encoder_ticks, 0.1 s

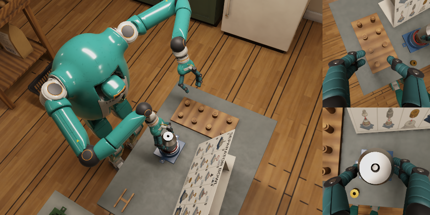R joints 77 34 -59 108 -129 91 -25, 487 -4 105, 41 12 -90, 29 -96 1, 72, tips 0 -46 146, 12 43 147, -12 43 147. L joints 66 94 -47 135 -101 67 -41, 430 266 198, 47 -14 -87, -27 -96 1, 50, tips 0 34 146, 12 -33 147, -12 -33 147. Torso joints 473. Base. Camera 950 -455 1397, -40 37 -84, 76 65 -7
2919,2436,1372,3280,586,3084,1764,72,0,-46,146,12,43,147,-12,43,147,2803,3115,1512,3583,893,2807,1584,50,0,34,146,12,-33,147,-12,-33,147,473,0,0,2048

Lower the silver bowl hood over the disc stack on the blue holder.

2914,2435,1368,3279,579,3077,1764,57,0,-31,145,12,31,146,-12,32,146,2802,3115,1511,3583,893,2807,1584,50,0,33,146,12,-33,147,-12,-34,147,473,0,0,2048
